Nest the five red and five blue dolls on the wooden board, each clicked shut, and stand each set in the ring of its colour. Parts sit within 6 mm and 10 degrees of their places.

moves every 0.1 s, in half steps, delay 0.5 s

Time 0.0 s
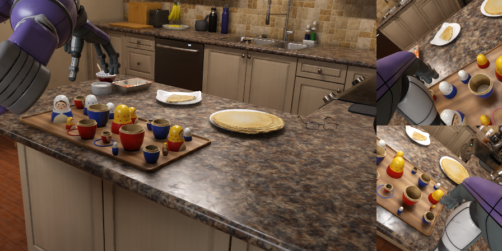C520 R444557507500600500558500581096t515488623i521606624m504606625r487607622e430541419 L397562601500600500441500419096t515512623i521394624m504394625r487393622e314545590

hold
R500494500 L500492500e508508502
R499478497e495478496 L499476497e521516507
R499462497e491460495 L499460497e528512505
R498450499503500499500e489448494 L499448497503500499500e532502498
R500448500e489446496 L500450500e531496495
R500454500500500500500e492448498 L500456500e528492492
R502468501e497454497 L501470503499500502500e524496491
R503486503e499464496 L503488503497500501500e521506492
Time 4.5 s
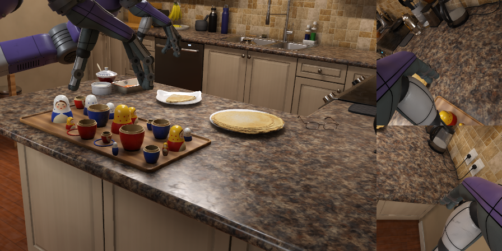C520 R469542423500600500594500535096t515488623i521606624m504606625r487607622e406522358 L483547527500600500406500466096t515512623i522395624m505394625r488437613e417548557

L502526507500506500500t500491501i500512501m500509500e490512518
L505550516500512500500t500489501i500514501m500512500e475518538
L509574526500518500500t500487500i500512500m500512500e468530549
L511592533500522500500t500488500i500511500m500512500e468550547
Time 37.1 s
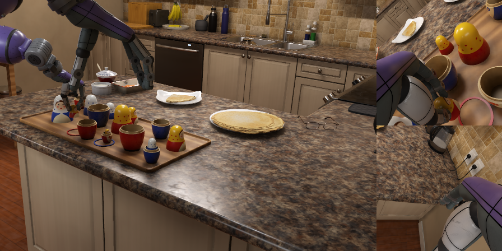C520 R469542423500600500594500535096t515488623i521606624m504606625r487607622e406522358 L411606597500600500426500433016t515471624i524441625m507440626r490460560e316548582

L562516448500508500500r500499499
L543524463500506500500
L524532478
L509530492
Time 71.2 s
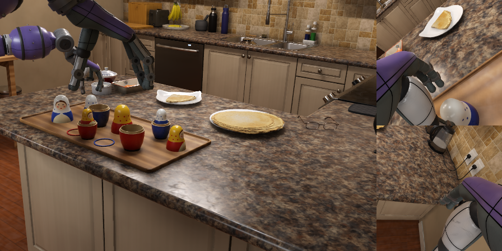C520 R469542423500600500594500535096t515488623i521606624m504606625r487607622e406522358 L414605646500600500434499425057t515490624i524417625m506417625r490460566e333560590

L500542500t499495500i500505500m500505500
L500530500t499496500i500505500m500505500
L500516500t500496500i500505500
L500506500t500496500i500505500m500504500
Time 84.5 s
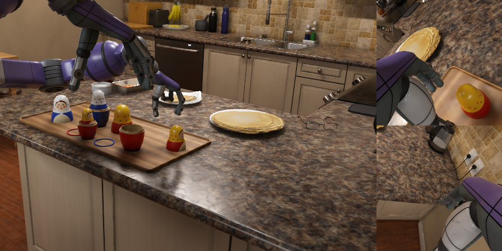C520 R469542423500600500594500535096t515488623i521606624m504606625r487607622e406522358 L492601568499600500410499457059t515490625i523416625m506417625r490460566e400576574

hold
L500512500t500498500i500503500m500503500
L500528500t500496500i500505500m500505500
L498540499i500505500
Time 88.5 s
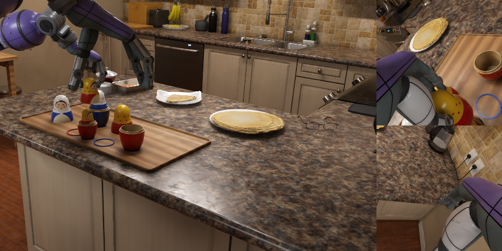C520 R469542423500600500594500535096t515488623i521606624m504606625r487607622e406522358 L426583580501600501405501468035t516480624i524430625m506429625r490457556e335559590

L503520499
L503540499
L503556499
L501560498
L500546500
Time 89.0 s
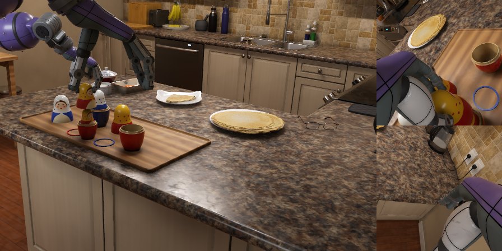C520 R469542423500600500594500535096t515488623i521606624m504606625r487607622e406522358 L424587580500600500405500468035t516480624i524430625m506429625r490457556e328555588

L500528500
hold
hold
L500500500
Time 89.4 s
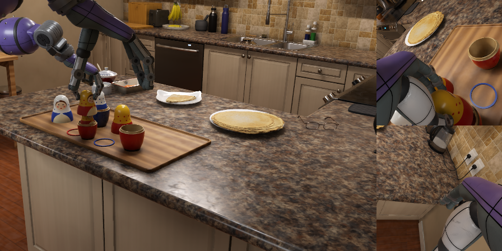C520 R469542423500600500594500535096t515488623i521606624m504606625r487607622e406522358 L424594580500600500405500468035t516480624i524430625m506429625r490457556e328554588

hold
L500502500
L500506500
L500508500
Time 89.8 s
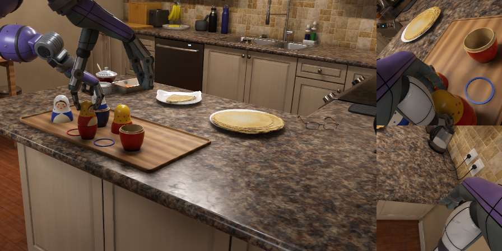C520 R469542423500600500594500535096t515488623i521606624m504606625r487607622e406522358 L424601580500600500405500468035t516480624i524430625m506429625r490457556e327554588

L500510500
L500512500
hold
L500510500t503482496i498508498
hold
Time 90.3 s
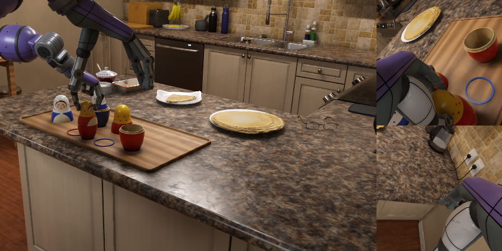C520 R469542423500600500594500535096t515488623i521606624m504606625r487607622e406522358 L424602580501600500405501468035t515480624i524430625m506429625r490457556e327554588

hold
L500502500
L500494500
L504478499
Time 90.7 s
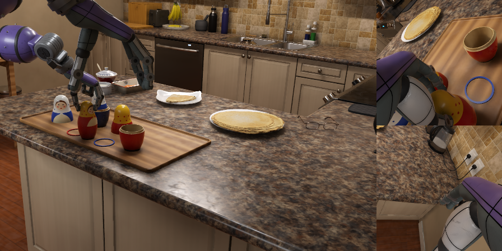C520 R469542423500600500594500535096t515488623i521606624m504606625r487607622e406522358 L424602580501600500405501468035t515480624i524430625m506430625r490457556e327554588

L510460495
L525448487
L543440478
L565440468e611556520
L580442460
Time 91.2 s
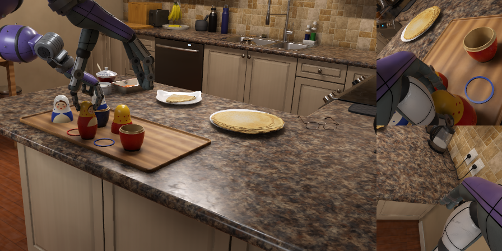C520 R469542423500600500594500535096t515488623i521606624m504606625r487607622e406522358 L424601580500600500405500468035t516480624i524430625m506430625r490457556e327554588

L588446454
L588454453t500481496
L586464454
L581476456
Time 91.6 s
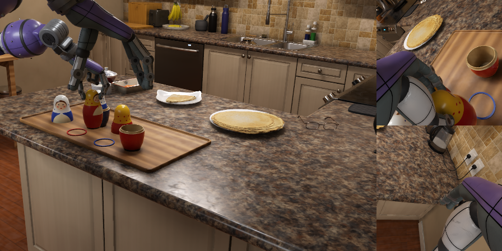C520 R469542423500600500594500535096t515488623i521606624m504606625r487607622e406522358 L431590576500600500405500468035t517480624i524430625m506430625r490457556e336560590

L566492464
L548508473
L525524487
L510532495
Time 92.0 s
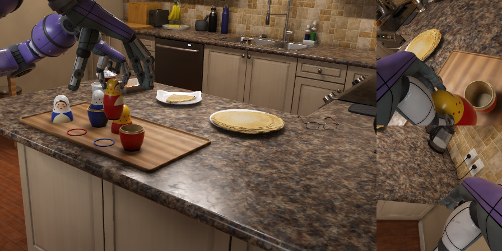C520 R469542423500600500594500535096t515488623i521606624m504606625r487607622e406522358 L450579567500600500405500468035t516480624i524430625m506430625r490457556e366568591

L503522499
L500506500
hold
hold
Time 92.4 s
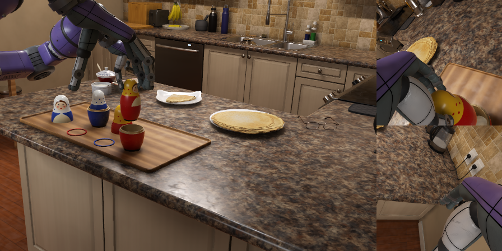C520 R470542423500600500594500535096t515488623i521606624m504606625r487607622e406522358 L463578560500600500405500468035t516480624i524430625m506430625r490457556e384569585

hold
L498518499
L498536499
L498550499e482516505
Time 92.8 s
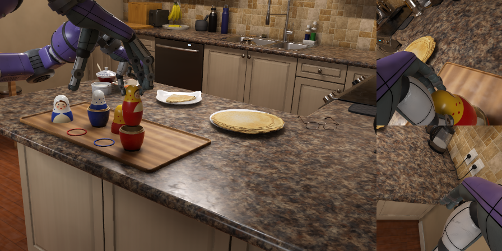C520 R469542423500600500594500535096t515488623i521606624m504606625r487607622e406522358 L464582560500600500405500468035t516480624i524430625m506430625r490457556e384571585

L500554500e480516504
L500560500
L500558500
L500542500
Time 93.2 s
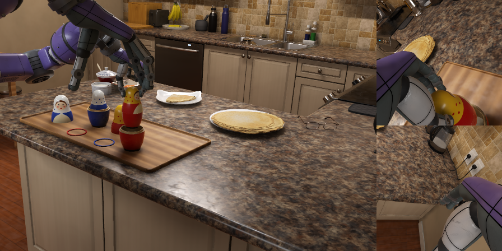C520 R469542423500600500594500535096t515488623i521606624m504606625r487607622e406522358 L464585560500600500405500468035t516480624i524430625m506430625r490457556e383571585

L500522500
L500508500
hold
hold
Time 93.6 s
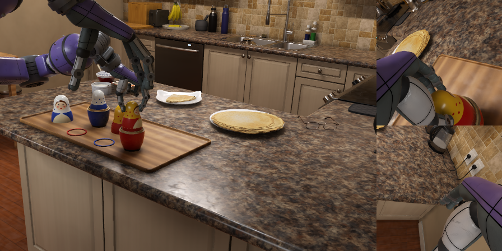C520 R469542423500600500594500535096t515488623i521606624m504606625r487607622e406522358 L464597560500600500405500468035t516480624i524430625m506430625r490457556e379576586

L499504502t500486498i499506499m500506498
Lt500495500i500502500m500502500
L500502500t500501500i500499500m500499500
L500498500t500501500i500499500m500499500
L500478500t500502500i500498500m500498500
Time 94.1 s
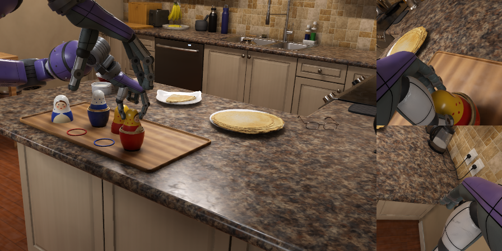C520 R469542423500600500594500535096t515488623i521606624m504606625r487607622e406522358 L464601560500600500405500468035t516480624i524430625m506430625r490457556e377578586

L500454500t500502500i500498500m500498500
L499442504t500505500i500494500m500493500r500501502
L497444510500498500500t500510500i500488500m500488500r500501505
L492458527500494500500t499512500i500486500m500486500r500503506
L484478550500490500500t499508500m500490500r500502506
L476498576499486502500r500501505
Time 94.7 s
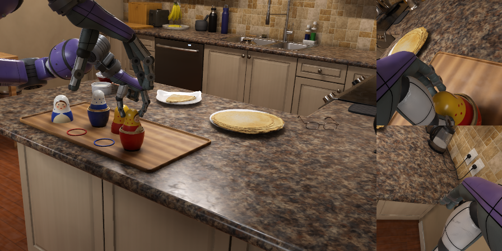C520 R469542423500600500594500535096t515488623i521606624m504606625r487607622e406522358 L464598560500600500405500468040t516483625i524428625m506428625r490457556e378578586

L468514593500484500500r500500504
L465524602500482500500e433492519
L468528601500480500500
L471534592500482500500
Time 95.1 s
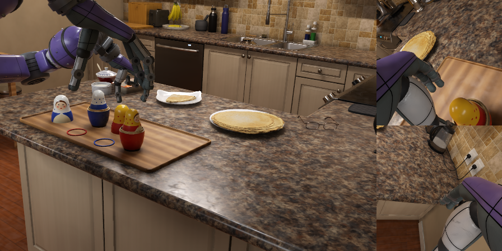C520 R469542423500600500594500535096t515488623i521606624m504606625r487607622e406522358 L462588564500600500406500465063t515493625i524415626m506415625r490459561e379573586

L476538576500486500500
L483538553502490501500
L491530529502494501500
L496518513
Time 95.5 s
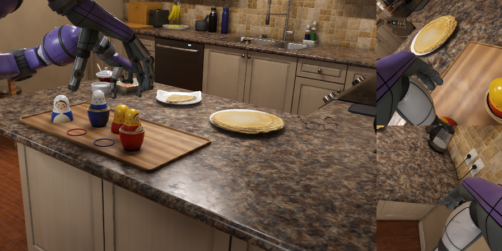C520 R469542423500600500594500535096t515488623i521606624m504606625r487607622e406522358 L456591584500600500411500454068t515495625i524412625m506412625r490460565e368572590

L499506504
hold
hold
hold
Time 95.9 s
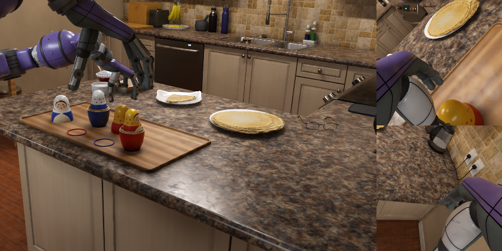C520 R469542423500600500594500535096t515488623i521606624m504606625r487607622e406522358 L451599599500600500416500445068t515495625i524412625m506412625r490460566e359572591

L501516498t500498500i500503500m500503500
L501534498t500496500i500505500m500505500
L498546499m500505500
L498548499t500497500i500505500m500505500
L500534500t500497500i500505500m500505500
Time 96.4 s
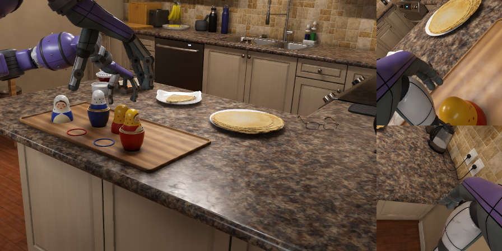C520 R469542423500600500594500535096t515488623i521606624m504606625r487607622e406522358 L451600600500600500417500445068t515495625i524412625m506412625r490460566e358572591

L500518500t500497500i500505500m500505500
Lt500496500i500505500m500505500
Lt500496500i500505500m500505500
Lt500496500i500505500m500505500
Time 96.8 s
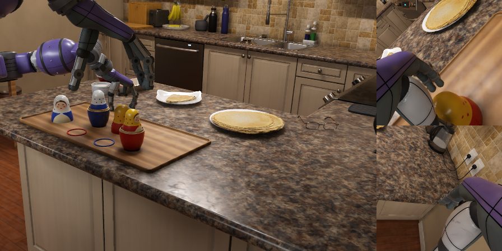C520 R469542423500600500594500535096t515488623i521606624m504606625r487607622e406522358 L450608599499600500417500445060t515492625i524417625m506417625r490460566e356574591

Lt500501500i500505500m500505500
Lt500496500i499502500m500501500
Lt501488499i499504499m500503499r500500498
Lt501480497i499506499m500505498r500500497
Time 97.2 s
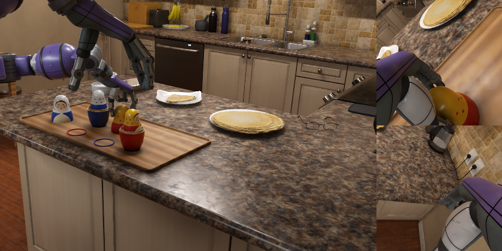C520 R469542423500600500594500535096t515488623i521606624m504606625r487607622e406522358 L450612599500600500416500445050t515488625i524423625m506423625r490460566e355575591

Li499507498m500507497
L500494500t501481497i499511498m500510497r500500497
L501476498r500500497
L502456492
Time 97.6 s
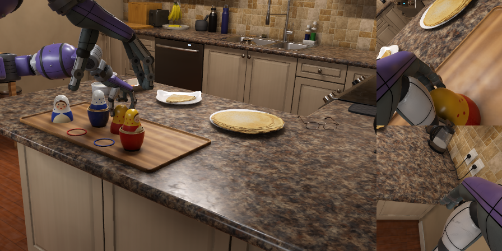C520 R469542423500600500594500535096t515488623i521606624m504606625r487607622e406522358 L450611599500600500417500445048t515489625i524426626m506425626r490460566e355575591

L507440479500504500500r500499497
L513428466500508500500e525480502
L518420449500510500500e538480499
L521414435500512500500r500499498
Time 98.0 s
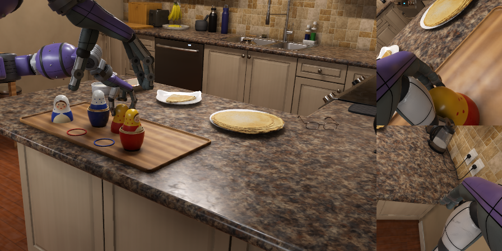C520 R469542423500600500594500535096t515488623i521606624m504606625r487607622e406522358 L450610599499600500417500445045t515485624i524425625m506425625r490460562e356575591

L523416428500512500500
L522422429500512500500
L524430426500514500500r500499499
L523444428499514502500
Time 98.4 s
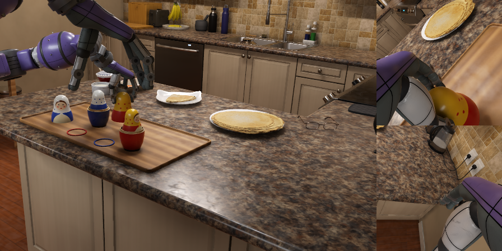C520 R469542423500600500594500535096t515488623i521606624m504606625r487607622e406522358 L452596594500600500415500448045t515486624i524425625m506425625r490459558e359572591

L523458428497514501500
L522476436498512499500
L519494447500510500500
L512510462500508500500
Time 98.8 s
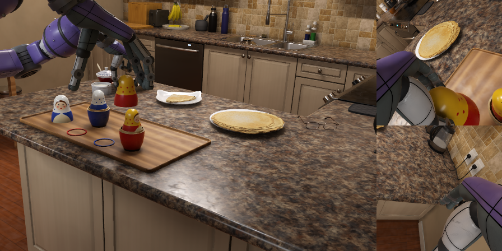C520 R469542423500600500594500535096t515488623i521606624m504606625r487607622e406522358 L457579579500600501410501456045t515486624i524425625m506425625r490458557e372569589

L507524479
L502530492
L501520498
L500508500500502500500
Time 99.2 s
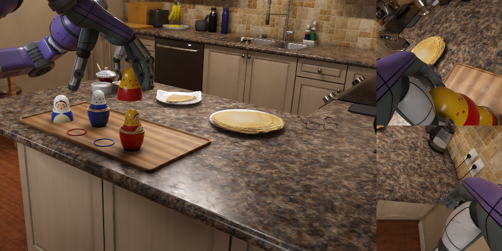C520 R469542423500600500594500535096t515488623i521606624m504606625r487607622e406522358 L462571564500600500406500465045t515486624i524425625m506425625r490457556e384565586

hold
hold
L503516499e492502504
L503532499
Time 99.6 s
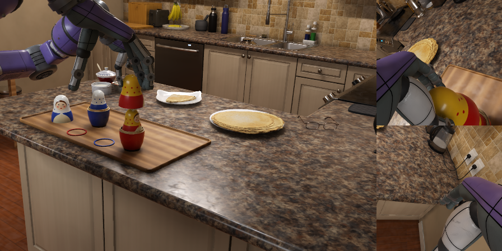C520 R469542423500600500594500535096t515488623i521606624m504606625r487607622e406522358 L463576560500600500405500468045t515486624i524426625m506425625r490457556e386568584

L503546499
L502554501
L499558502
L500554500
